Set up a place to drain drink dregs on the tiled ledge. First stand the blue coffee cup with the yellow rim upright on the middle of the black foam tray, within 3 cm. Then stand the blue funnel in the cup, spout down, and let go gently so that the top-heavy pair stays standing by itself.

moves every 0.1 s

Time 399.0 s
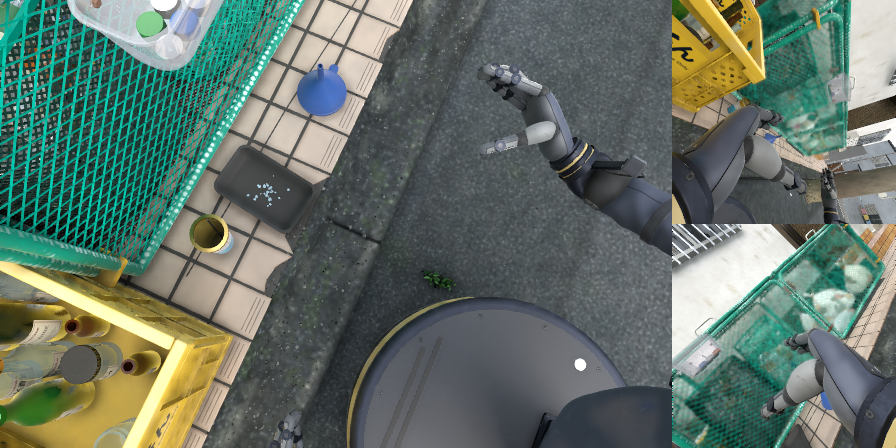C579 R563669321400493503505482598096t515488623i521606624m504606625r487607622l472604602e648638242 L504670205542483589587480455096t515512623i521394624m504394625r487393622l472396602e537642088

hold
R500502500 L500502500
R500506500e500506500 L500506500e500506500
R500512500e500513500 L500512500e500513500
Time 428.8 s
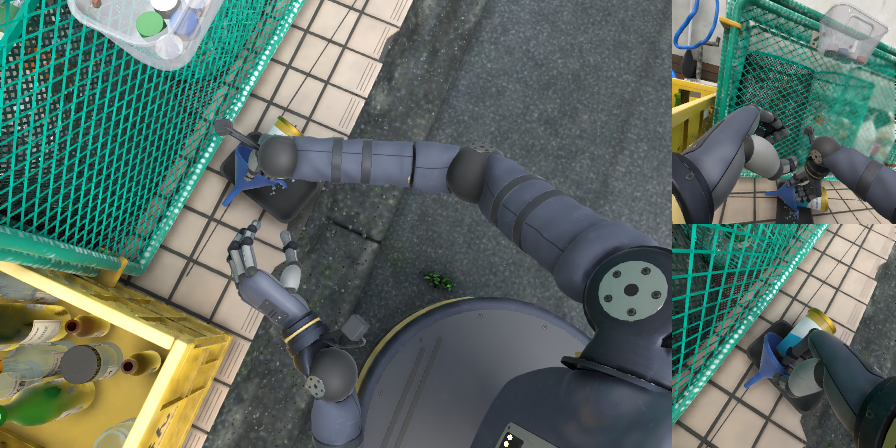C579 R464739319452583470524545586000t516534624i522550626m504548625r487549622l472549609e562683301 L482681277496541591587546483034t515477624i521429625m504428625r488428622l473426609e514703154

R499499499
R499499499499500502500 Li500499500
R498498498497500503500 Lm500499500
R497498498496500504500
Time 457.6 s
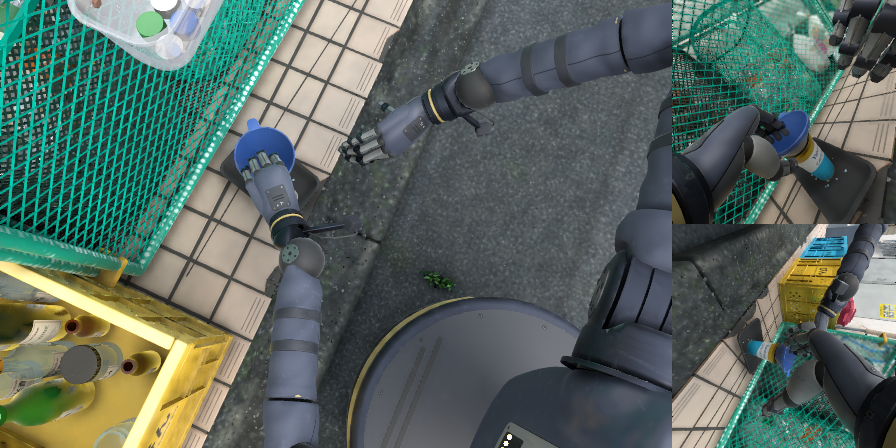C579 R521715331435565539451504413096t515489623i521604625m504605625r487605622l472603603e616623325 L478723312477587543529548417038t515480624i521427626m504427625r488427622l472424609e493673193

L503486493
L505480488t500507500i500493500m500493500r500493500l501493500
L508476482
L510473475m500494500e478495475
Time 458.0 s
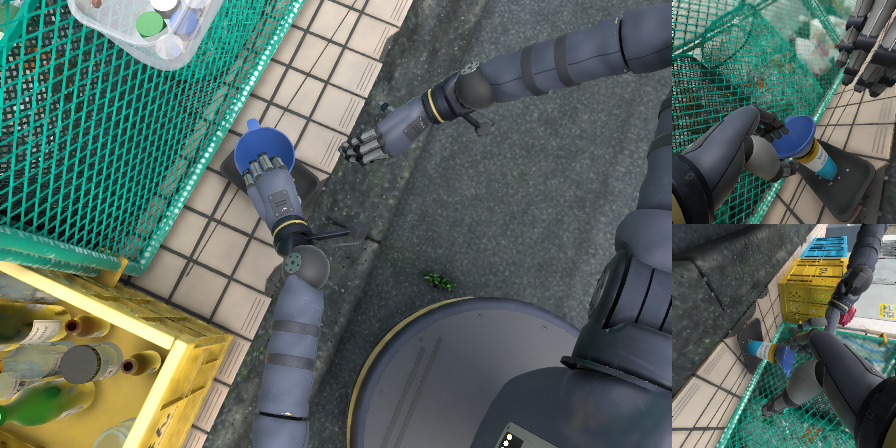C579 R521715331434565539451504413096t515489623i521604625m504605625r487605622l472603603e616623325 L480715307477587543529548417047t515485624i521422626m504422625r488422622l473419610e487673187

L512471467e476495470
L514472461e478497467
L514473460e481498467
L512476465e485496472
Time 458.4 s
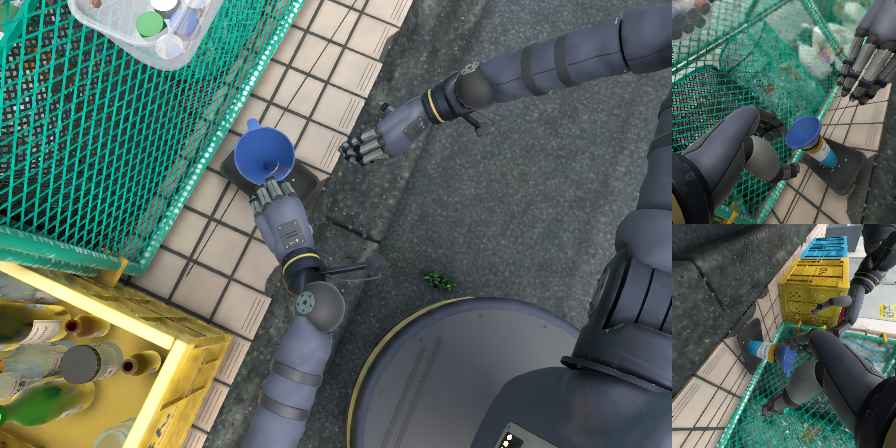C579 R521715331434565539451504413096t515489623i521604625m504605625r487605622l472603603e616624325 L486703291477587543529549418052t515487624i521420626m504420625r488420622l473417610e478671173

L509483475e490496481
L505490485
hold
hold
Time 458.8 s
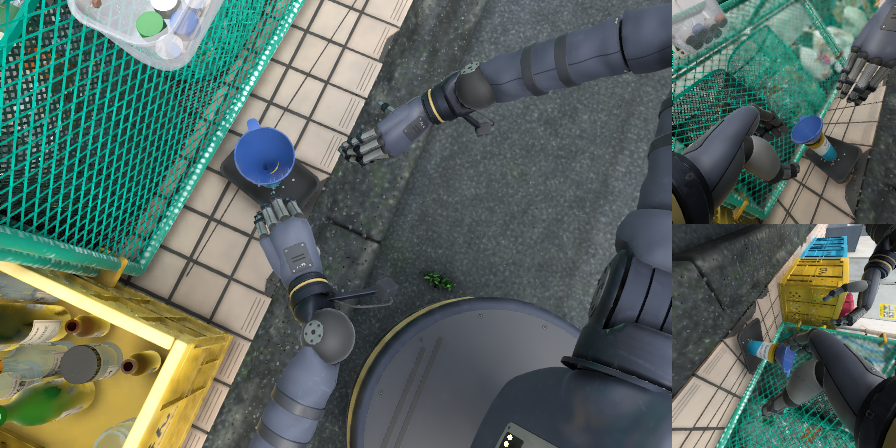C579 R521715331434565539451504413096t515489623i521604625m504605625r487605622l472603603e617624325 L488698284477587543529548417052t515487624i521420626m504420625r488420622l473417609e475670168

L500500500
hold
hold
hold
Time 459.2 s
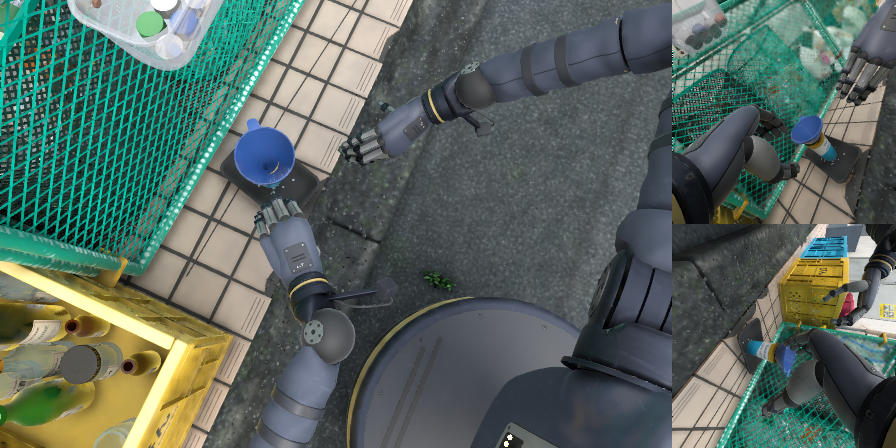C579 R521715331435565539451504413096t515489623i521604625m504605625r487605622l472603603e617624325 L488698284477587543529548417052t515487624i521420626m504420625r488420622l473417609e475670168

hold
hold
hold
